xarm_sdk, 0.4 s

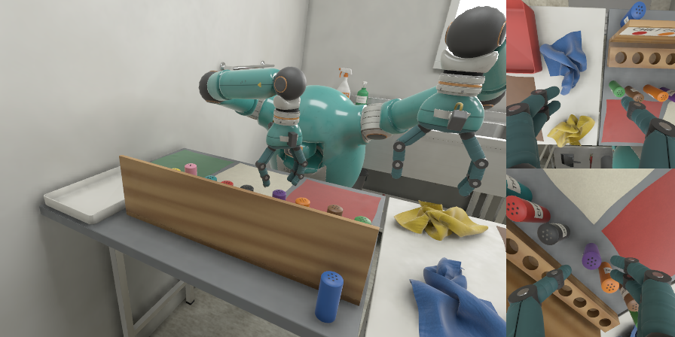R 505 69 119, 0 -1 -100, -78 62 0, 56, tips 0 -37 145, 12 37 147, -12 37 147. L 562 375 226, 1 0 -100, 0 -100 0, 90, tips 0 54 146, 12 -53 147, -12 -53 147. Base. Camera 1136 316 425, -82 -42 -38, -48 88 5
right.set_servo_cartesian([505.1, 68.8, 119.0, -179.8, -0.3, -128.4])
right.set_gripper_position(379)
right.move_thumb(0.0, -36.7, 145.0)
right.move_index(11.5, 36.6, 146.6)
right.move_middle(-11.5, 36.6, 146.6)
left.set_servo_cartesian([562.0, 375.1, 226.1, 180.0, -0.7, 0.0])
left.set_gripper_position(605)
left.move_thumb(0.0, 54.2, 145.9)
left.move_index(11.5, -52.7, 146.7)
left.move_middle(-11.5, -52.7, 146.7)
base.move(0.0, 0.0, 0.0)

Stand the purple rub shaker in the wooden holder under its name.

right.set_servo_cartesian([505.7, 70.1, 109.3, -179.8, -0.3, -128.4])
right.set_gripper_position(376)
right.move_thumb(0.0, -35.5, 145.2)
right.move_index(11.5, 35.1, 146.5)
right.move_middle(-11.5, 35.1, 146.5)
left.set_servo_cartesian([562.0, 375.1, 226.1, 179.9, -0.7, 0.0])
left.set_gripper_position(611)
left.move_thumb(0.0, 54.6, 145.8)
left.move_index(11.5, -53.3, 146.6)
left.move_middle(-11.5, -53.3, 146.6)
